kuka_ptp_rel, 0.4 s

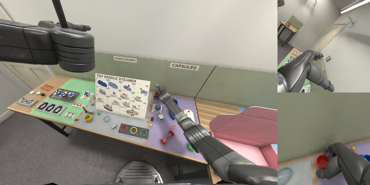R joints 37 11 -32 55 -6 -42 96, 676 -183 25, 46 41 -79, 66 -75 -1, 42, tips 15 8 125, 15 85 125, 6 44 74, -10 40 66, -22 39 59. L joints 139 38 -114 129 -135 115 11, 465 234 600, 100 3 -9, 2 -100 -6, 96, tips 15 12 123, 21 -106 124, 4 -106 125, -13 -107 122, -28 -104 102. Torso joints 384. Base. Head -1 46. Camera 73 0 677, 69 -1 -72, -1 -100 0

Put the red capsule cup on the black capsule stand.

R: GRIP(34.6)
R: SET_thumb({thumb_x 0.1, thumb_y 2.9, thumb_z -0.2})
R: SET_index({index_x -0.3, index_y -5.9, index_z -0.2})
